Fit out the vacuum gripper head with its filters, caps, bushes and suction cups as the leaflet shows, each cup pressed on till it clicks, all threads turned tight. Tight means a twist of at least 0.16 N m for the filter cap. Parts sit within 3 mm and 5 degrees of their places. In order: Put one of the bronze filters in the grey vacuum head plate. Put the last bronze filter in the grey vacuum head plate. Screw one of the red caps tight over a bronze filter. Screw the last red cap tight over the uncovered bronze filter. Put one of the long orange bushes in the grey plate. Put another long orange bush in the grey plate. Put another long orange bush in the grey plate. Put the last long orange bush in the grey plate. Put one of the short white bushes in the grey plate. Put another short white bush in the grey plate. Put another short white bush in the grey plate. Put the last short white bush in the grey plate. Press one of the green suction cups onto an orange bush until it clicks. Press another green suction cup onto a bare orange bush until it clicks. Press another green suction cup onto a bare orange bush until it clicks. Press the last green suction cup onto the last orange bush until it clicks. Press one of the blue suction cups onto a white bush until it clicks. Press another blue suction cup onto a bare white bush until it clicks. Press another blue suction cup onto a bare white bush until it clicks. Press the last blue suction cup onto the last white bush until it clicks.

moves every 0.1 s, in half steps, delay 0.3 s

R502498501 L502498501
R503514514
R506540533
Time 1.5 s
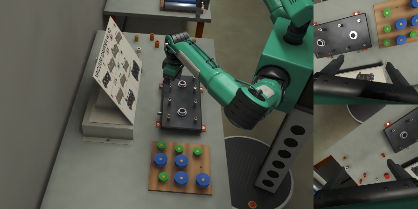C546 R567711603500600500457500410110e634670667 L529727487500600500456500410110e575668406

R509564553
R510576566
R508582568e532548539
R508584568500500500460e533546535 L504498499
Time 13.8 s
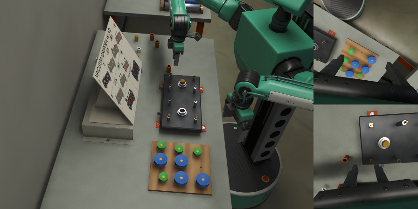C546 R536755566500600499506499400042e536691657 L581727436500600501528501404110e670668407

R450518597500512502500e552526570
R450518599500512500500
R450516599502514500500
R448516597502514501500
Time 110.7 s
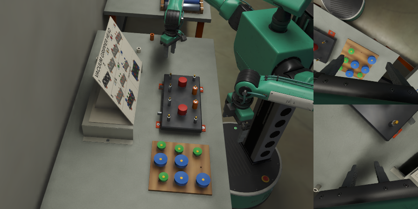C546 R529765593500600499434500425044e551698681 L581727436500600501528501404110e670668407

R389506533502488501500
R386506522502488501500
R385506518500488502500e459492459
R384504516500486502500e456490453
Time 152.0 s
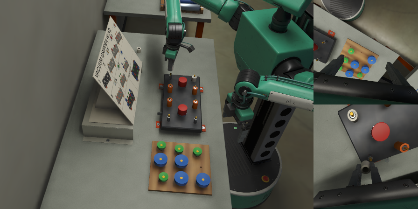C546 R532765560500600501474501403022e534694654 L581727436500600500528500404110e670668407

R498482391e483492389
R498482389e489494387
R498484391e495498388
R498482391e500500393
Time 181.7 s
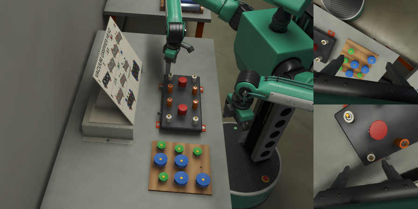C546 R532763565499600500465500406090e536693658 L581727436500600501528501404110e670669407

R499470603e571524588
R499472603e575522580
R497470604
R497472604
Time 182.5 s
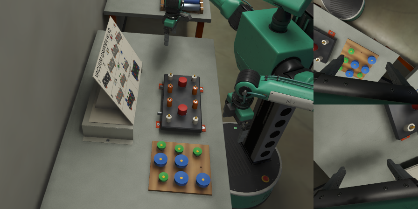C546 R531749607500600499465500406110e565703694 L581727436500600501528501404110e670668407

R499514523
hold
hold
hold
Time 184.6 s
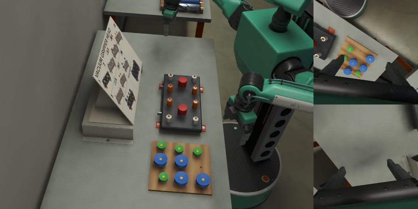C546 R531749624500600500465500406110e578711703 L582726432497600502532503405110e674671406

L510504458507486511500e530544488
L510508456509486510500e528550487
L508512457509486510500e525558486
L504516458511486510500e521558487
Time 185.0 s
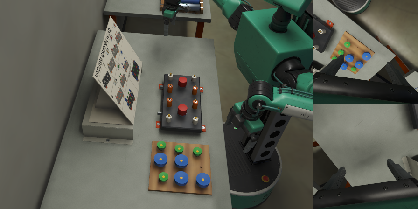C546 R531749624500600500465500406110e578711703 L583726424490599506540509409110e680679404

L499520461511488512500e515564486
L495524464511488512500e509568485
L490528469513490511500e498576484
L482532476513492509500e490574484
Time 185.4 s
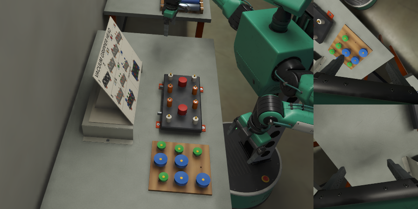C546 R531749624500600500465500406110e578711703 L584729415482598511548519414110e686691401

L473534482513494509500e477576483
L467534490512496507500e469576483
L458532498512498507500e459576483
Re500498498 L448532507510500506500e445572487
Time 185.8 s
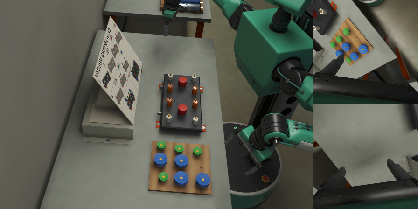C546 R531749624500600500465500406110e578711703 L581735409473594519552531420110e686706398

L440528515508504506500e437564487
L432522523506506507500e425552489
L427516530503508505500e422546492
L423508539503510503500e412532495
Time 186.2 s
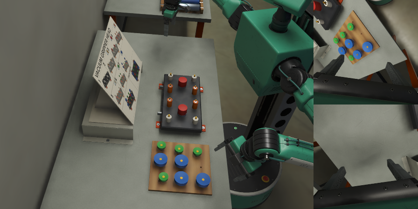C546 R531749624500600500465500406110e578711703 L572742407468591526552540425110e678721395

L423504546500510502500e409520498
L423502556500512500500e403510501
L427502565499514496500e404502505
L434502574498516490500e397488509
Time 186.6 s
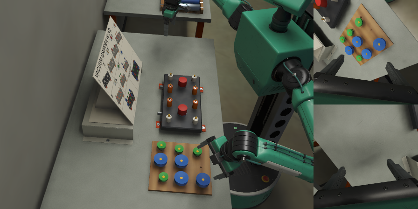C546 R531749624500600500465500406110e578712703 L557746413467589532546545423110e662730393

Re502494500 L440500576495516489500e400480514
L447496577493516487500e403474518
L454492573491514488500e412460520
L458488566489512488500e417454522
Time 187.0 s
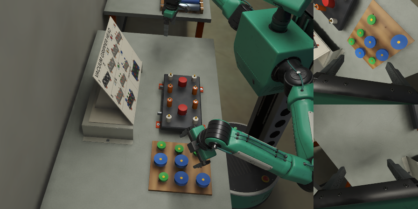C546 R531749624500600500465500406110e578712703 L542747426474590534540542419110e642730394

L463484560485512489500e422452525
Re498498499 L470482553483512490500e429450528
L474482545484508492500e437444530
Re498500499 L478482538484506492500e444444530
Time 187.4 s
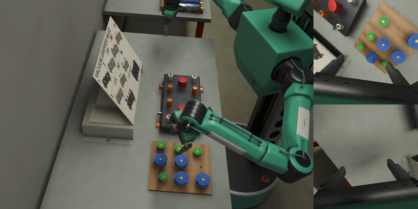C546 R531749624500600500465500406110e579711703 L530746443487595529534532411110e620720400

L481478531482506494500e453450528
L486478526482504494500e456452529
L489482521484502496500e465456527
L490482517484502496500e471458526
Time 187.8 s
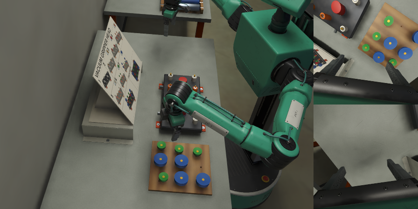C546 R531749624500600500465500406110e579712703 L525743452494598519530520407110e611711404

L493482512487502497500e477464522
L496486509489500498500e482470519
L497490505491500498500e485478516
L499490502494500499500e487482514
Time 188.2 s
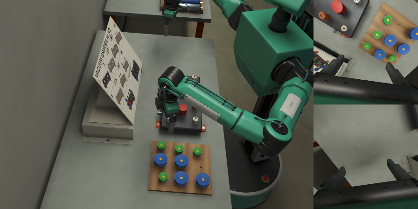C546 R531749624500600500465500406110e579711703 L521739457499600506528506404110e603700411

L500492502
hold
L502500500500500500500
hold
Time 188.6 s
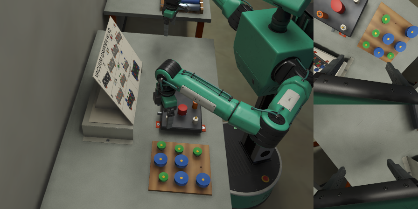C546 R531749624500600500465500406110e579711703 L520737458500600501528501404110e601696413

hold
hold
L504498499
L506498499
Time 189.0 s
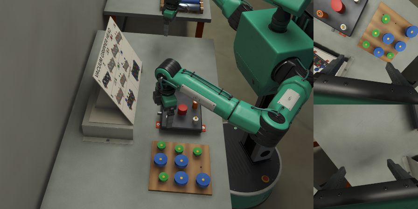C546 R531749624500600500465500406110e579711703 L520737458500600500528500404110e601696413

L506496499
L506496499
hold
hold
hold
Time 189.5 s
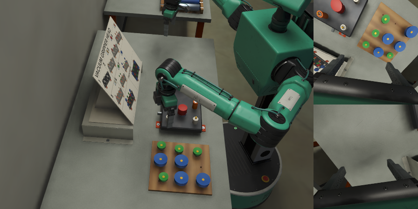C546 R531749624500600500465500406110e579711703 L521736458500600500528500404110e601696413

L502534500500500500460
L502572500500500500460
L501602498500500500460
L501608498500500500466e498544492
L502612500e497544495
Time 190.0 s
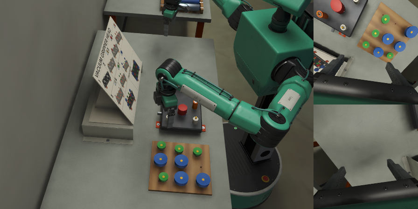C546 R531749624500600500465500406110e579711703 L521738458500600500528500404109e601697412

L502608500e493546498
L502594500e497544497
L502570500e498532499
L502538500e498514500
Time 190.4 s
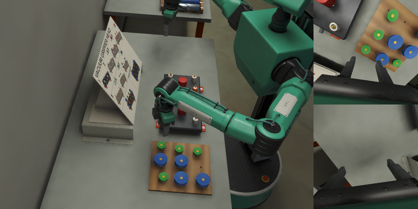C546 R531749624500600500465500406110e579711703 L521761458500600500528500404053e601706410

Le495506503
L502498500
hold
hold
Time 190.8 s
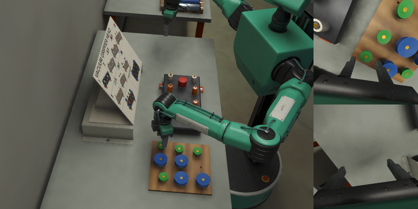C546 R531749624500600500465500406110e579711703 L521776458500600500528500404053e601713410

hold
hold
hold
L500498500
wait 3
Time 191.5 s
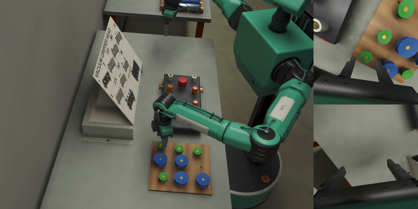C546 R531749624500600500465500406110e579711703 L521776458500600500528500404053e601713410

L505510497
L505524495
L505538495
L501544498
L502540500
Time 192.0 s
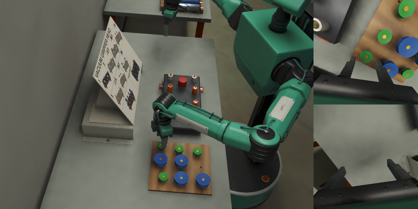C546 R531749624500600500465500406110e579711703 L521778458500600500528500404053e601714410

L502526501
L502512500
L502504500
hold
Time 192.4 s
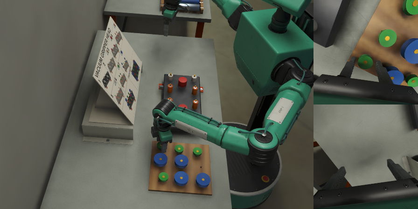C546 R531749624500600500465500406110e579711703 L521786457500600500528500404053e600717410

L502498500500500500475
hold
hold
hold
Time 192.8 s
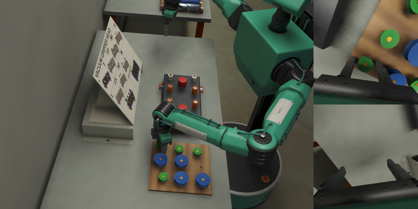C546 R531749624500600500465500406110e579711703 L521788457500600500528500404053e600718410

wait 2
L504462501
L503426505e499464502
L505402519e497450505
L508404541
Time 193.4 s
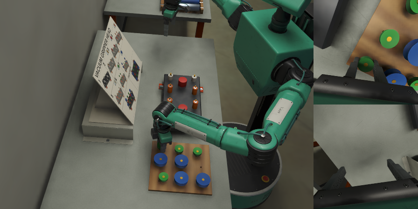C546 R531749624500600500465500406110e579711703 L521787457500600500528500404036e600718410

L511422569
L515448593
L516470607500500500500
L515480612e451484543
